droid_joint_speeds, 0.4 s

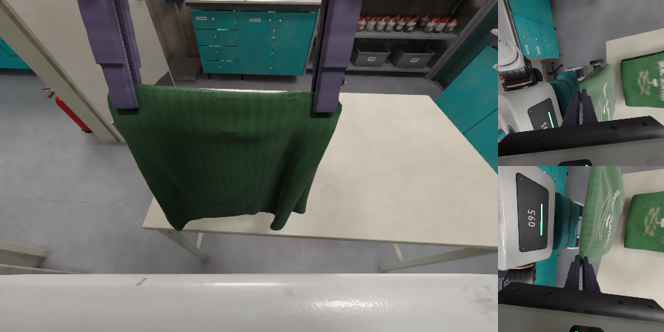R joints 124 22 -97 81 -31 113 -20, 327 -87 1215, -50 1 -87, 87 -2 -50, 7. L joints 129 28 -105 83 -30 115 -30, 331 142 1216, -50 1 -86, 86 -2 -50, 7. Torso joints 386. Base. Head 0 55. Camera 142 0 1344, 57 0 -82, 0 -100 0

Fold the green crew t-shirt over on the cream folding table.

[0.00, 0.00, 0.00, 0.00, 0.00, 0.00, 0.00, 0.94, 0.00, -0.01, 0.01, 0.00, -0.01, 0.00, -0.01, 0.95, 0.000, -0.031, 0.004, -0.364, 0.00, 0.00]
